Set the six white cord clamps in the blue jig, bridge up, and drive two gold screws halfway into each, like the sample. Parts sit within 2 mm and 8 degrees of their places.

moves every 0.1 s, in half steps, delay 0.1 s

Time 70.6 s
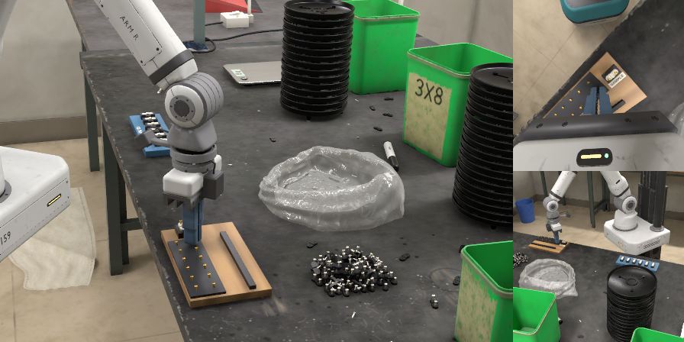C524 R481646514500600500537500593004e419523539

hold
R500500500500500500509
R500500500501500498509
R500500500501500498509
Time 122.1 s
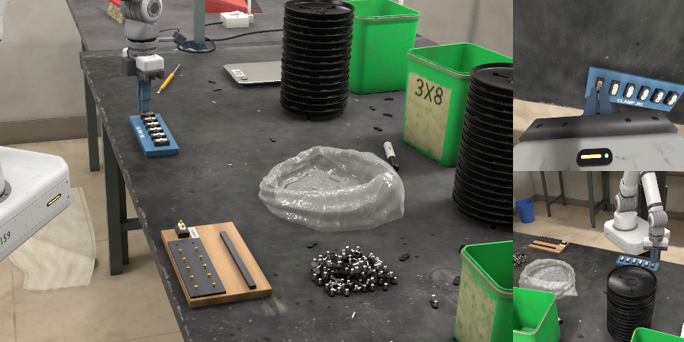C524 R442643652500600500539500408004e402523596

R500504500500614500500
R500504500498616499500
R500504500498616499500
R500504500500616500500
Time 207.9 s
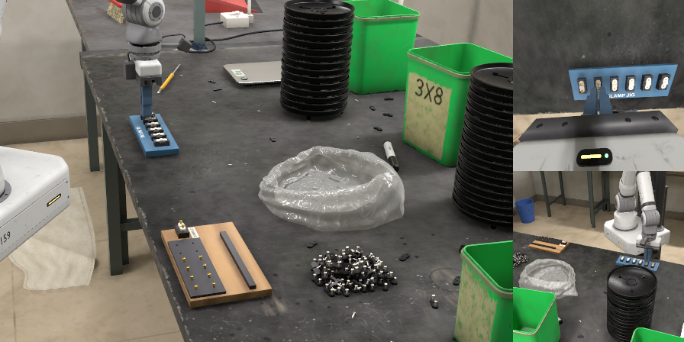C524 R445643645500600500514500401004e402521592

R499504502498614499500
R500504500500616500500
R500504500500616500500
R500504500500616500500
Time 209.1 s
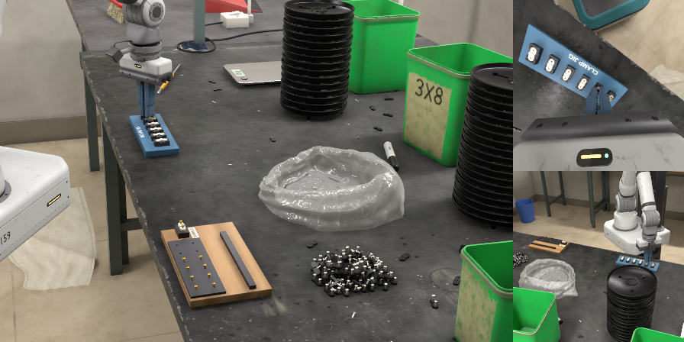C524 R445643645500600501429500571004e402521592

R501504498498616499500
R501504498500616500500
R501504498500614500500
R500504497500614500500
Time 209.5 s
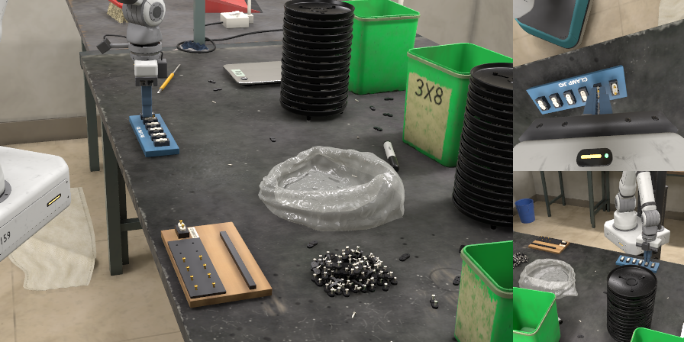C524 R445643645500600500505500600004e402521592

R500504497500616500500
R498504499500616500500
R498504499498616499500
R498504499498616499500
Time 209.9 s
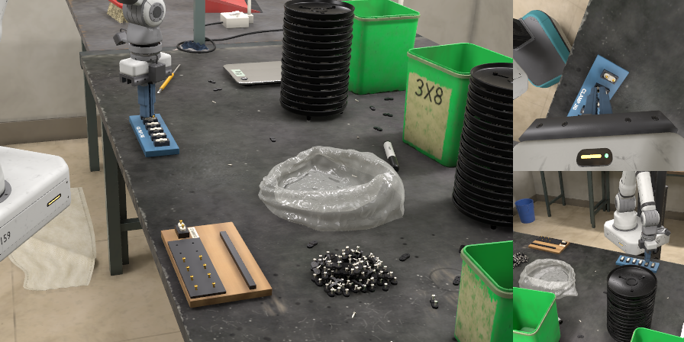C524 R445643644500600500577499563004e402521592

R498504499500616500500
R498504499500614500500
R498504499500614500500
R500504500500608500500
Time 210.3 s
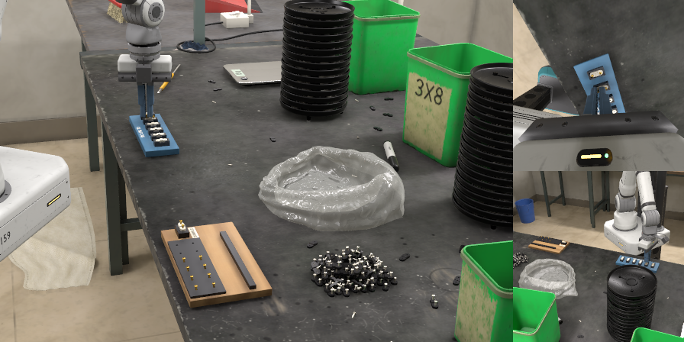C524 R445643644501600500599499486004e402521592

R500504500500570500500
R500504500499528502500
hold
hold
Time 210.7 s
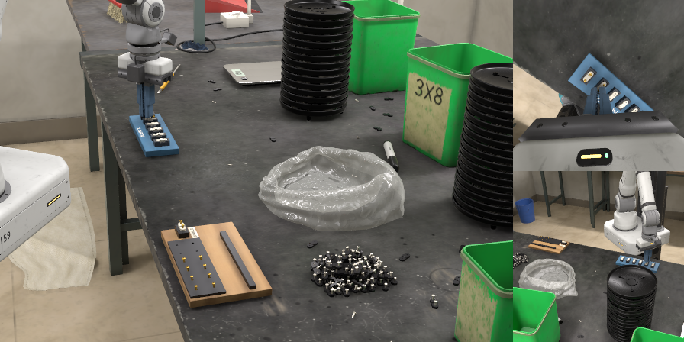C524 R445643644500600500590500456004e402521592

R500502500
R500498500
hold
R500498500500500500510
R500500500500500500506
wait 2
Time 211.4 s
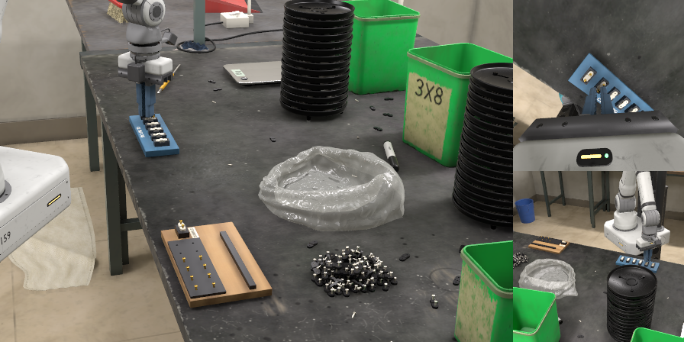C524 R445643644500600500590500456013e402521592

R500500500500492500500
R500498500500452500500
R500498500500406500500
R502498501500384500500
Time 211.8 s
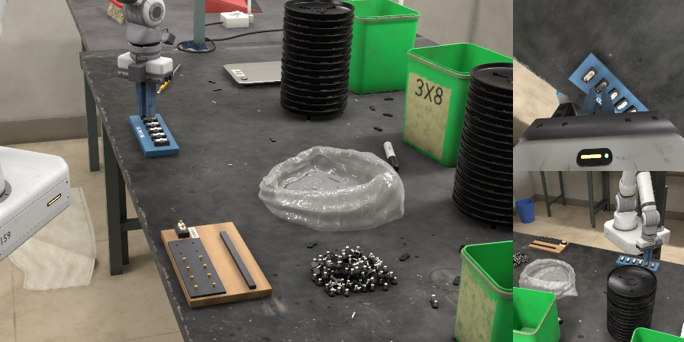C524 R445643644500600500598500478009e402521592

R502500501502380501500
R500500500502380501500
R501500498500380500500
R500500500500378500500
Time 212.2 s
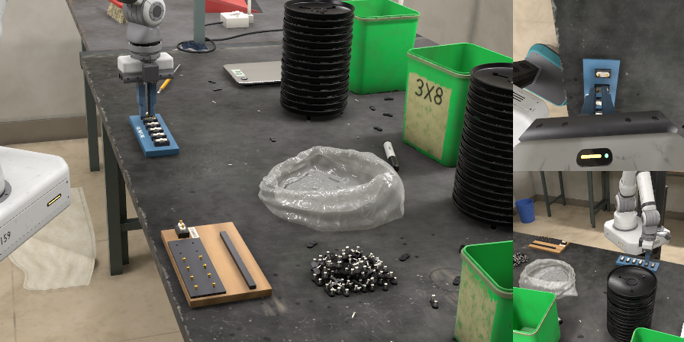C524 R445643644500600500579500561009e402521592

R500500500500378500500
R500500500500380500500
R500500500499380502500
R500500500499380502500
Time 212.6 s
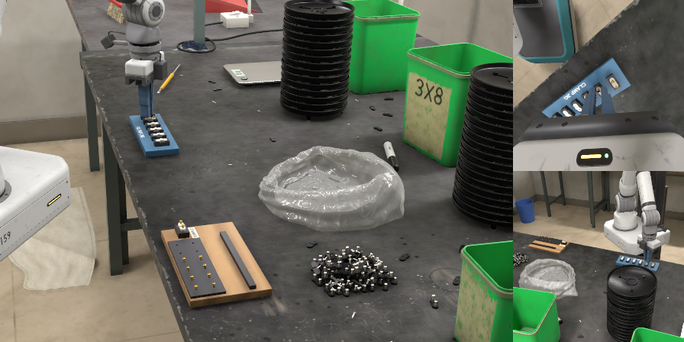C524 R445643644501600500503500600009e402521592

R500500500502380501500
R500500500502378501500
R500500500500378500500
R500500500500380500500
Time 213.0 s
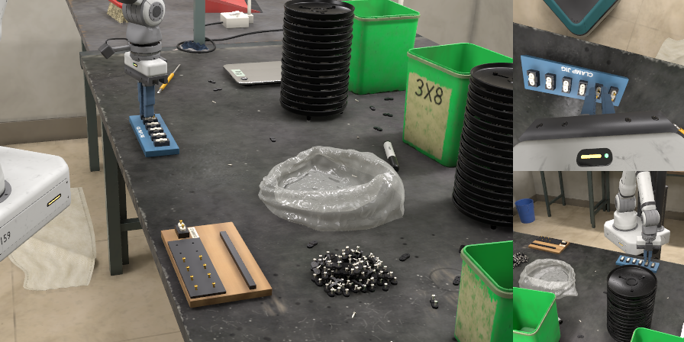C524 R445643645500600500425500566009e402521592

R498498499500380500500
R500500500500380500500
R500500500500378500500
R500500500500378500500
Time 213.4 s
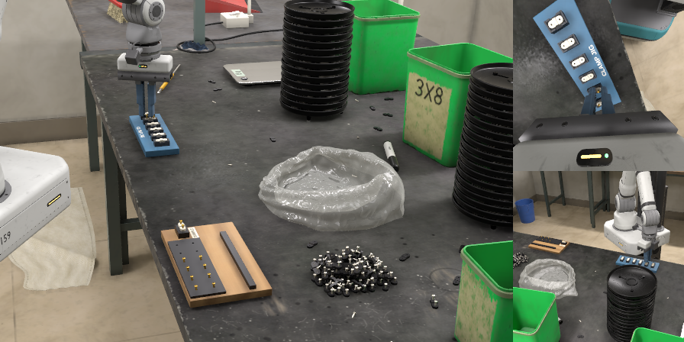C524 R445643645500600500401500484009e402521592

R500500500500388500500
R500500500500428500500
hold
R500498500500496500500
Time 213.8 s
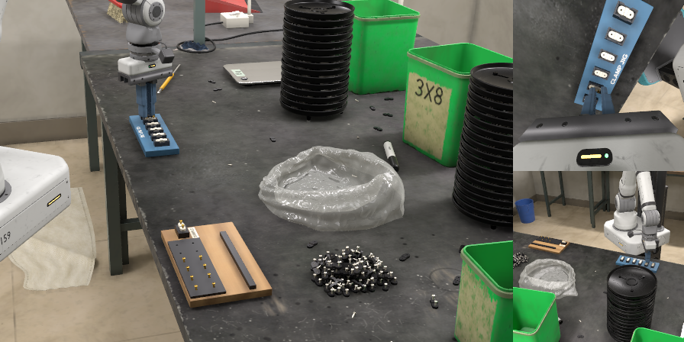C524 R445643645500600500431500427009e402521592

hold
R500500500500492500500
R500500500500452500500
R500500500500408500500
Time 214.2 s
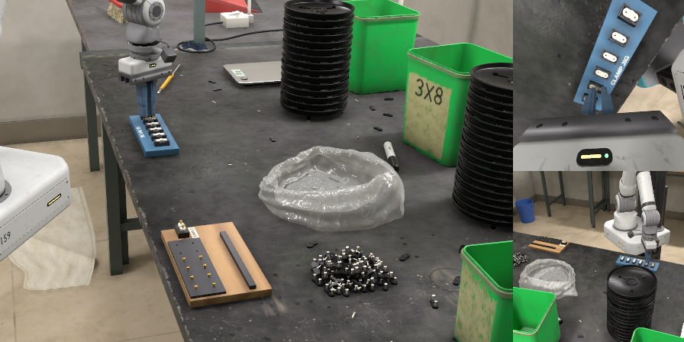C524 R445643645500600500436500423009e402521592

R500500500500384500500
R500500500500380500500
R500500500499380502500
R500502500499384502500
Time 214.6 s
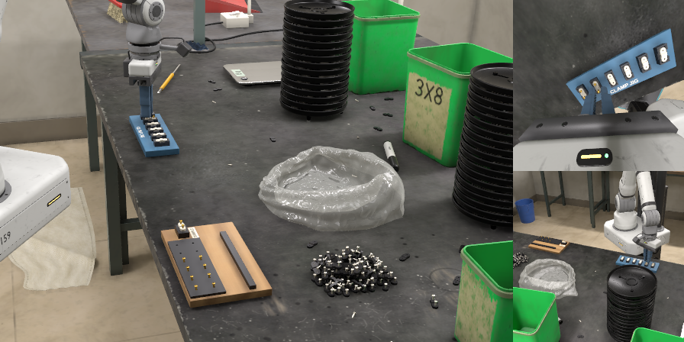C524 R445643645500600500513500401009e402521592

R500502500502416501500
R500500500502454501500
R501498498500480500500
hold
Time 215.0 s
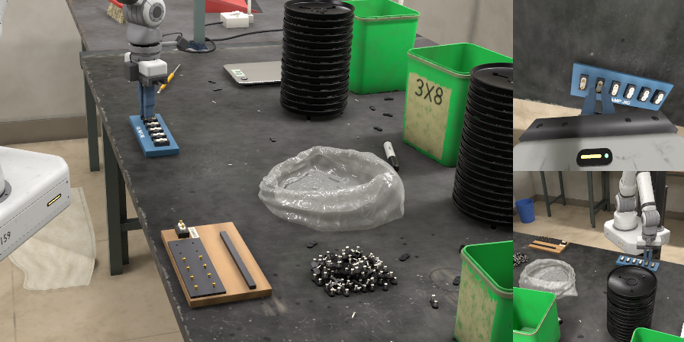C524 R445643645500600500561500421009e402521592

hold
R499500502
R499500502500502500491
hold
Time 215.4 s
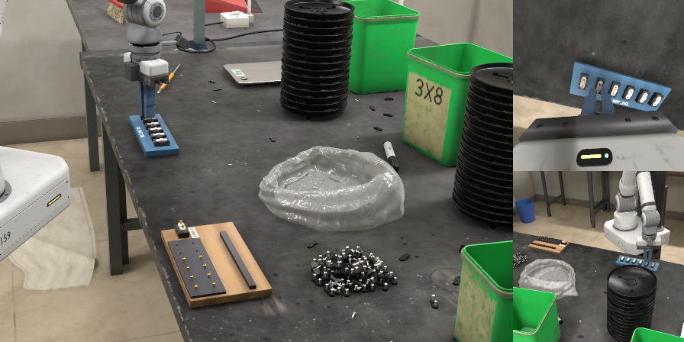C524 R445643645500600500562500422009e402521592

hold
hold
hold
R500502500
R501504498500506500500
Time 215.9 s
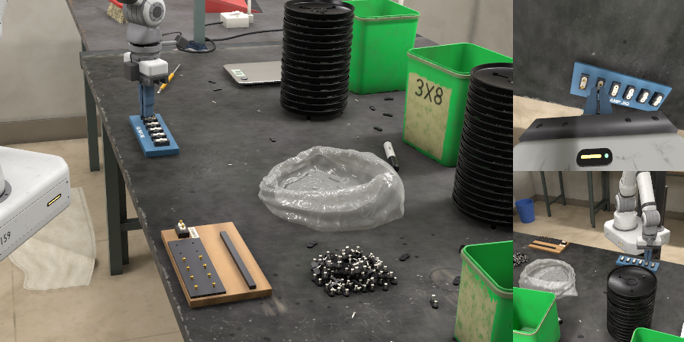C524 R445643645500600500562500421004e402521592

R501504498500546500500
R500504497500588500500
R498504499498610499500
R498504499498614499500
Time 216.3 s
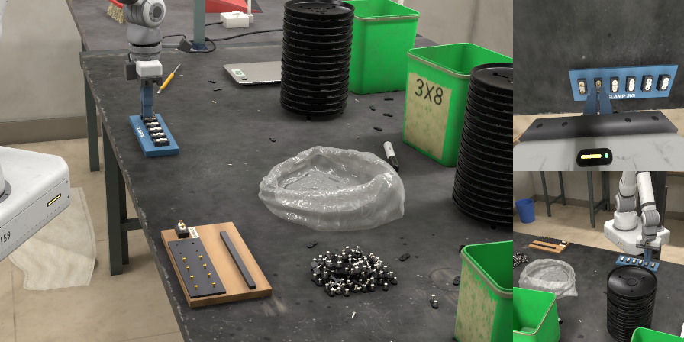C524 R445643645500600500514500401004e402521592

R500504500500616500500
R500504500500616500500
R500504500500616500500
R500504500500616500500
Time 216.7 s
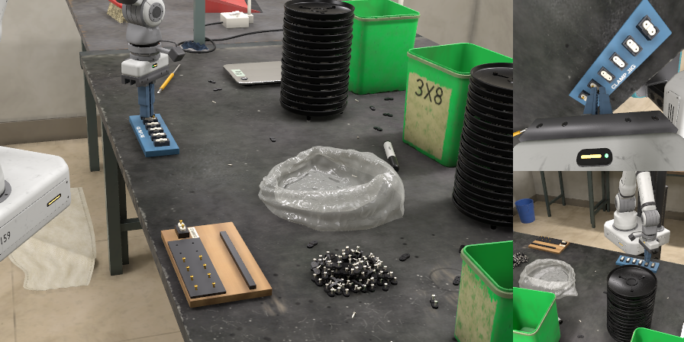C524 R445643645501600500436501423004e402521592

R500504500500616500500
R500504500499616502500
R500504500499614502500
R500504500500614500500
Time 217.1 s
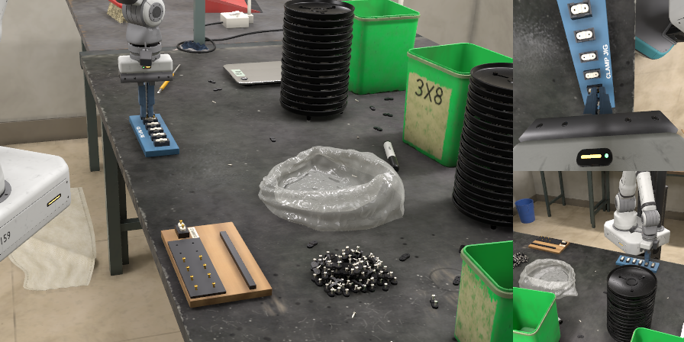C524 R445643645500600500400500495004e402521592

R500504500500616500500
R500504500500616500500
R500504500500616500500
R500504500498616499500
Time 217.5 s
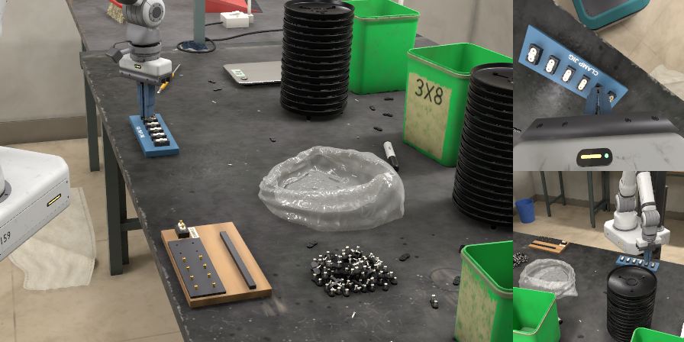C524 R445643645500600500429500571004e402521592

R501504498500616500500
R501504498500616500500
R501504498500616500500
R500504500500614500500
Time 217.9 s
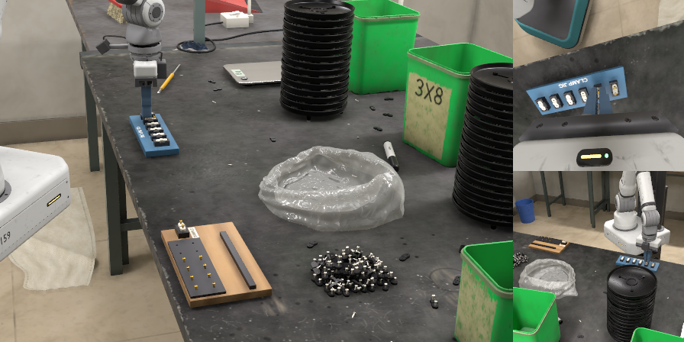C524 R445643645500600500505500600004e402521592

R500504500500614500500
R500504500500616500500
R500504500500616500500
R501504498500616500500
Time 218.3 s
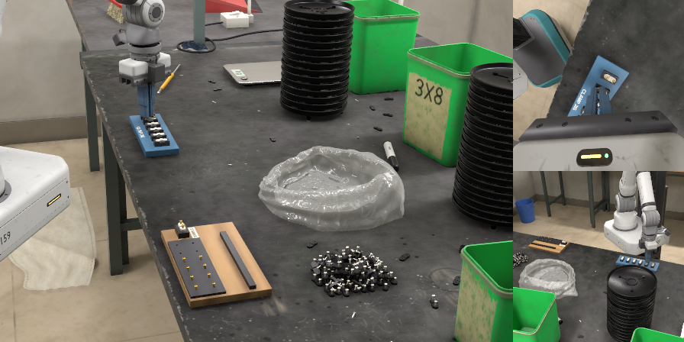C524 R445643645500600501577499563004e402521592

R501504498499616502500
R501504498499616502500
R500504500498616499500
R500504500498608499500
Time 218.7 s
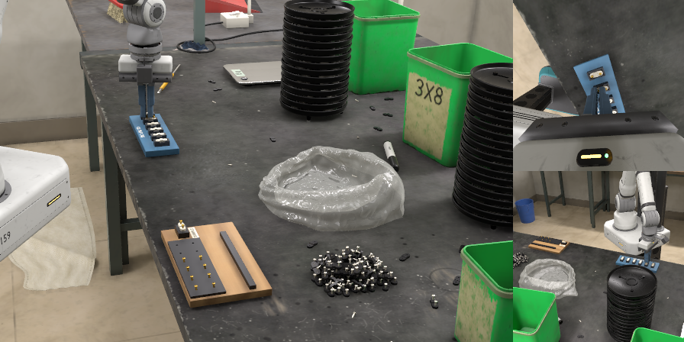C524 R445643645500600500599500485004e402521592

R498504499500568500500
R500504497500528500500
hold
hold
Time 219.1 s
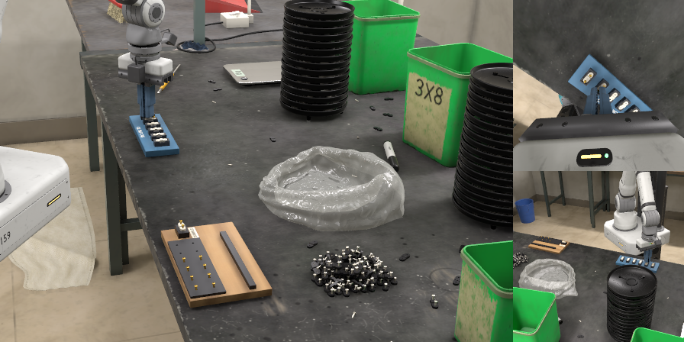C524 R445643645501600501590500456004e402521592

R500500497
R500498497
hold
R500498500500500500510
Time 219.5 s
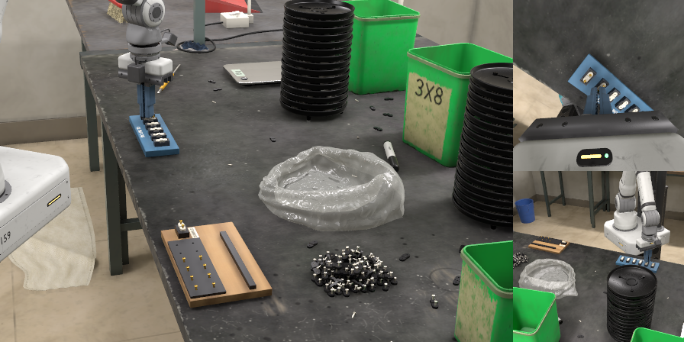C524 R445643644500600500590500456004e402521592

R500498500500500500506
hold
hold
R500500500500492500500
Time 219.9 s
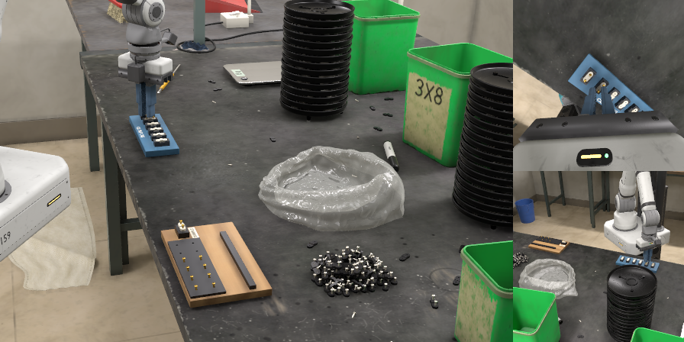C524 R445643644500600500590500456009e402521592

R500500503500454500500
R499500504500414500500
R499500504500392500500
R498500503500388500500
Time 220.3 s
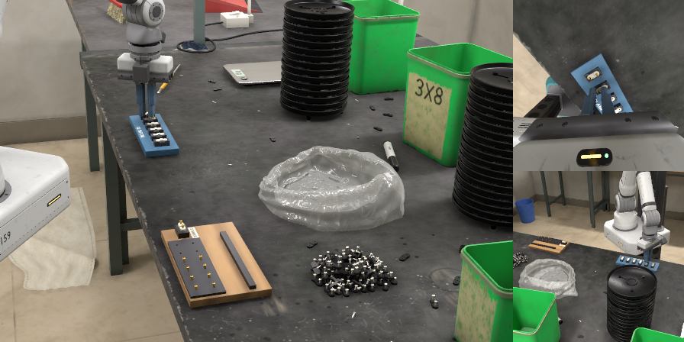C524 R445643645500600500600500507009e402521592

R495500504500388500500
R493498502499388502500
R494498498499386502500
R495500496500386500500
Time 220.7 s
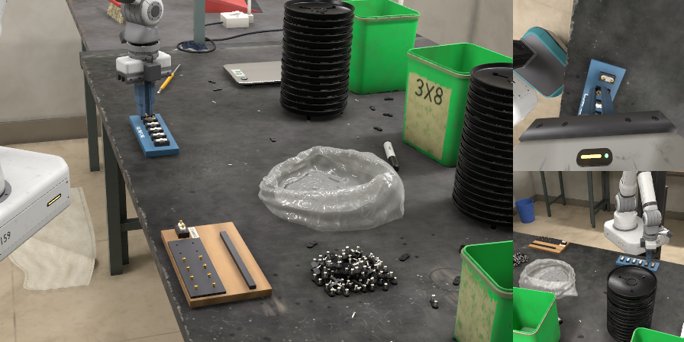C524 R444643645500600500563500578009e402521592

R496500495502388501500
R498500493502388501500
R501500493500388500500
R501500493500388500500
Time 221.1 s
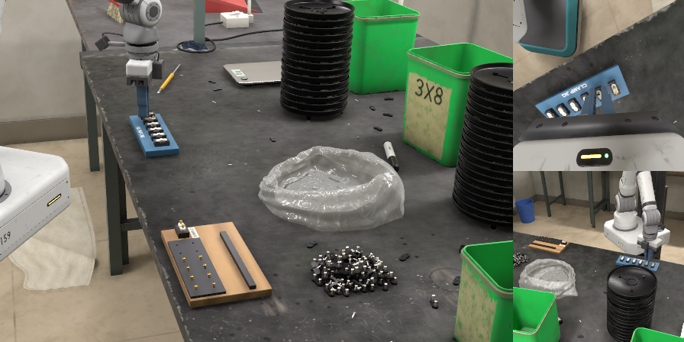C524 R443643644500600500486500599009e401520591

R502500494500388500500
R505502494500386500500
R505502496500386500500
R505502496499394502500
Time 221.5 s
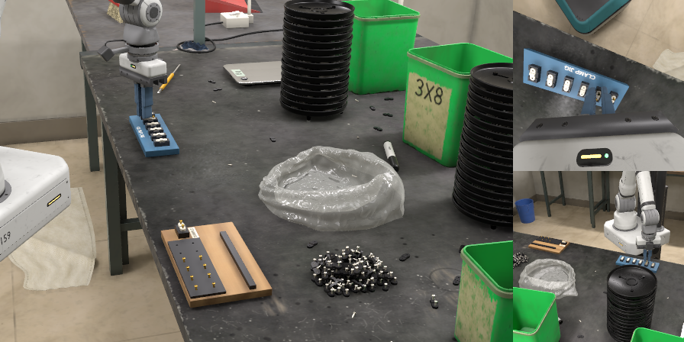C524 R444643643500600500417500556009e402520591

R504500498500422500500
R503500500500454500500
R500500500500480500500
hold
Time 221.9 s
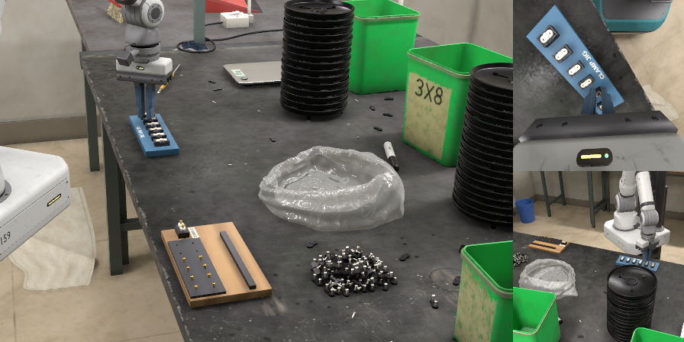C524 R445643643500600500402500520009e402520591

hold
hold
R500500500500500500490
hold
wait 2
